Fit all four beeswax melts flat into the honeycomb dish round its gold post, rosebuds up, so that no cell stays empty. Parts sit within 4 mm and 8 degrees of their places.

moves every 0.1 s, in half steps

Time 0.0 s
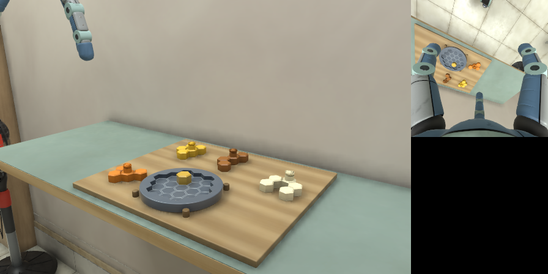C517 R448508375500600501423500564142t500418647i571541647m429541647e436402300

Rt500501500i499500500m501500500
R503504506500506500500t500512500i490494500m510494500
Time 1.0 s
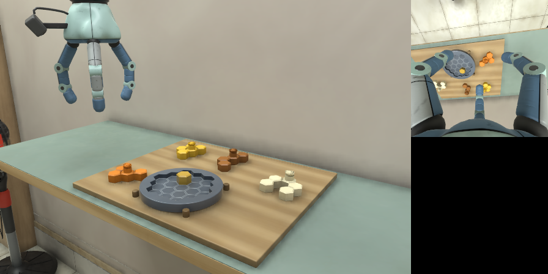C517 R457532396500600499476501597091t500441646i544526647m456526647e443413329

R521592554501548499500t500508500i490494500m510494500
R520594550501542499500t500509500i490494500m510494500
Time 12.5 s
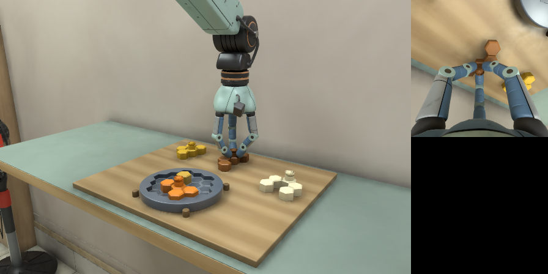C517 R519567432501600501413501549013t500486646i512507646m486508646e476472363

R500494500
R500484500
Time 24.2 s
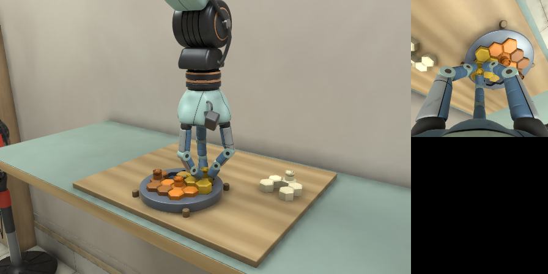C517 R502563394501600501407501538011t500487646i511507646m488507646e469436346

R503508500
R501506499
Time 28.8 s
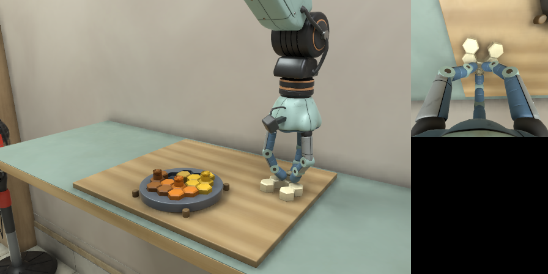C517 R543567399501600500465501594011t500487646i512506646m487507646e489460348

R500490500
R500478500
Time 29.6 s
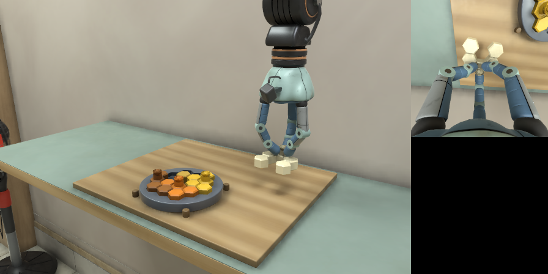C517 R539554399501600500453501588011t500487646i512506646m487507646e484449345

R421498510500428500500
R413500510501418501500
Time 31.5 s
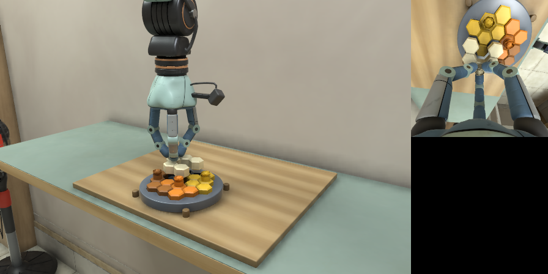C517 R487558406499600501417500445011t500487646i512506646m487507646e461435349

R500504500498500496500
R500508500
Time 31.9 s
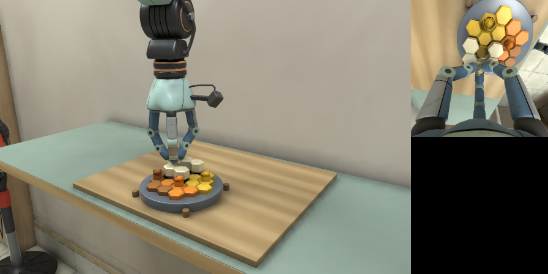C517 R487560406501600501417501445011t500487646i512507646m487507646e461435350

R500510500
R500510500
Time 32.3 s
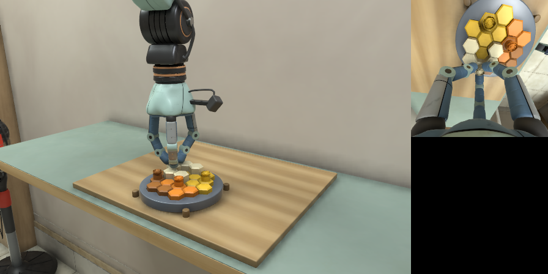C517 R487562406502600500416501445011t500487646i512507646m487507646e461437351

R500508500
R500510500
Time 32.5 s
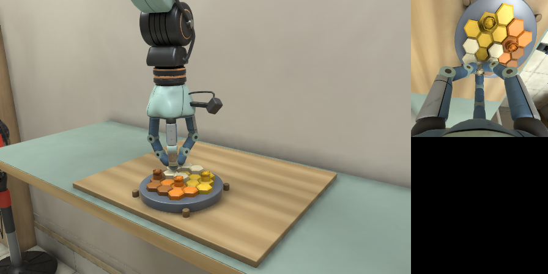C517 R487563406502600500416501445011t500487646i512507646m487507646e461437352

R500510500
R500508500
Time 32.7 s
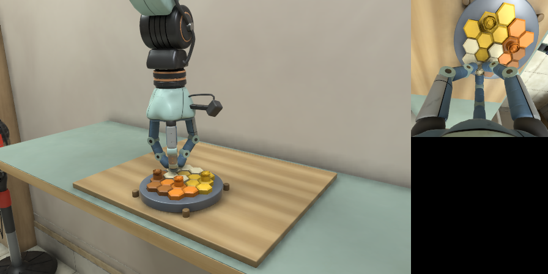C517 R487564406502600500416501445011t500487646i512507646m487507646e462438352

R500506500
R500504500
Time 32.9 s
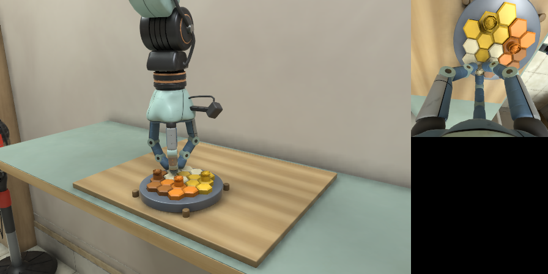C517 R487565406502600500416501445011t500487646i512507646m487507646e462438352

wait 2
Rt500506498i491496496m509496496
R500500500t500501500i499500500m501500500
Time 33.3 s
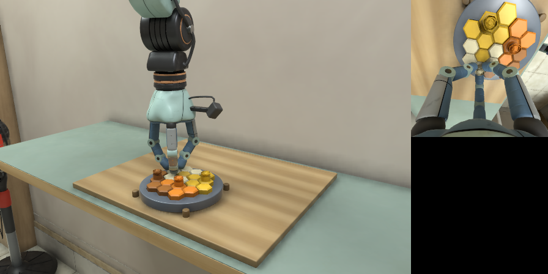C517 R487565406502600500416501445012t500487646i512507647m487508647e462438352

R500498500t500498500i502501500m498501500
R500496500t500496500i503502500m497502500
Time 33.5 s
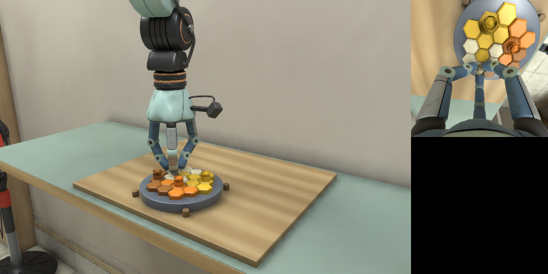C517 R487565406502600500416501445015t500486646i514508647m485509647e462438352

R500488500t500489499i509505499m491505499
R500476500t500478500i520511499m481511499
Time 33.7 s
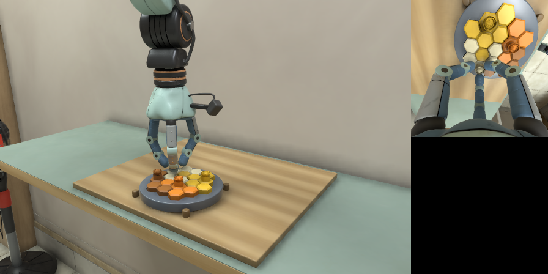C517 R487563406502600500416501445026t500479646i518510646m481511646e461437352

R499458499t500475500i522513500m479512500
R498440496
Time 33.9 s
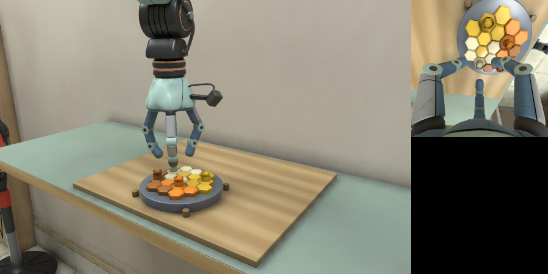C517 R487558405502600500416502445059t500462646i532519647m468519646e461435350

R494428489i508505500
R490424481
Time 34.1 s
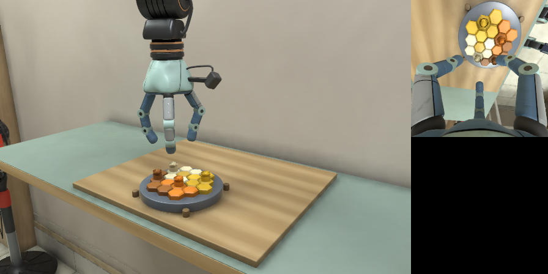C517 R486552404502600500416502445068t500458646i536521647m464521647e459430346

R489428477
R487438475
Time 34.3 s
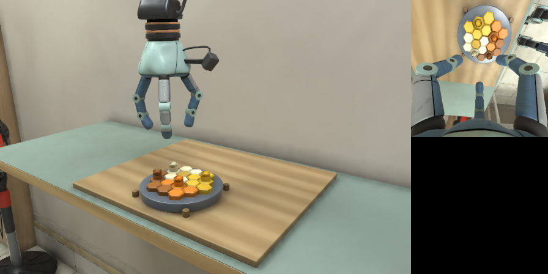C517 R485542401502600501416502445069t500457646i537521646m463522647e457425341

R489456479
R494472486
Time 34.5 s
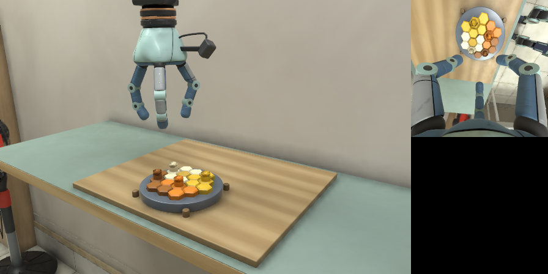C517 R484538399502600501416502445070t500457646i537522646m463522647e455421338

R497486494
hold
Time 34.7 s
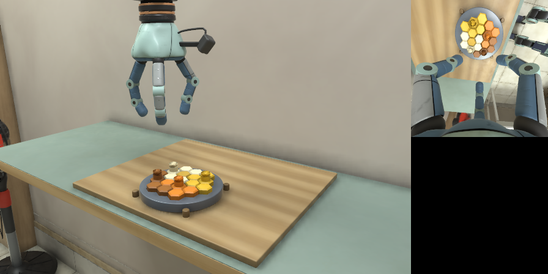C517 R483537399502600500416502445070t500457646i537522646m463522647e454420336

R500500500
hold
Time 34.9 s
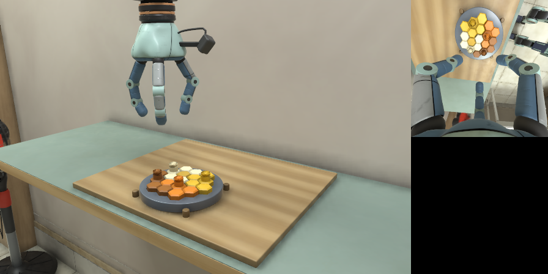C517 R483537399502600500416502445070t500457646i537522646m463522647e454420336

hold
hold
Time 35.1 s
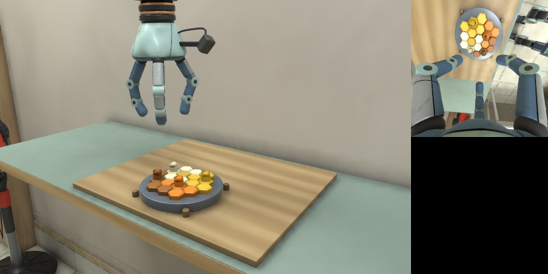C517 R483537399502600500416502445070t500457646i537522646m463522647e454420336

hold
hold
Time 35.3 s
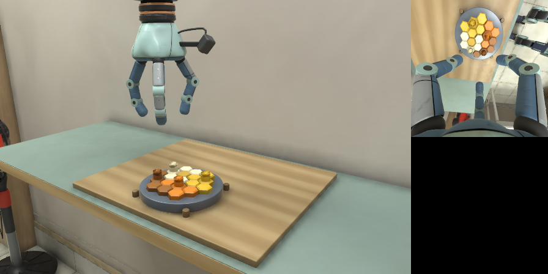C517 R483537399502600500416502445070t500457646i537522646m463522647e454420336

done
